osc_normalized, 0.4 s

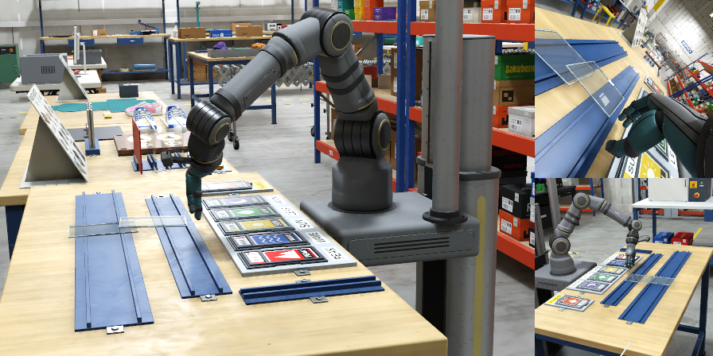R 437 94 44, 2 -1 -100, -1 -100 1, 34, tips 13 14 104, 17 62 105, 4 59 105. Base. Camera 648 1628 423, -22 -95 -20, -97 23 -2

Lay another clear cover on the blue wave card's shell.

[0.058, -0.055, 0.068, -0.002, -0.001, -0.013, -0.55, 0.000, -0.094, 0.000, 0.000, 0.114, 0.001, 0.000, 0.140, 0.001, 0.000, 0.000, 0.000]
